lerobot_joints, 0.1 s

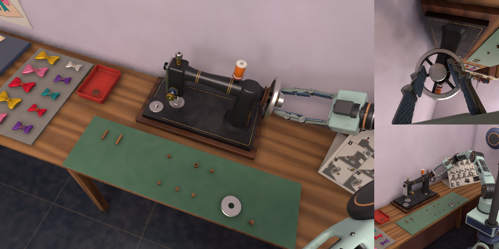R joints 40 65 15 53 47 85 29, 664 -129 190, 28 85 -45, -87 2 -50, 51. Torso joints 378. Base. Camera 143 31 750, 53 12 -84, 30 -95 6
{"j1.pos": 39.9, "j2.pos": 65.2, "j3.pos": 14.9, "j4.pos": 53.0, "j5.pos": 47.1, "j6.pos": 85.2, "j7.pos": 28.5, "grip.pos": 37, "t1.pos": 378.0, "forward.pos": 0.0, "left.pos": 0.0, "turn_left.pos": 0.0}

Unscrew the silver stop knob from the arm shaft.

{"j1.pos": 39.9, "j2.pos": 65.2, "j3.pos": 14.9, "j4.pos": 52.9, "j5.pos": 47.1, "j6.pos": 85.2, "j7.pos": 28.6, "grip.pos": 8, "t1.pos": 378.0, "forward.pos": 0.0, "left.pos": 0.0, "turn_left.pos": 0.0}
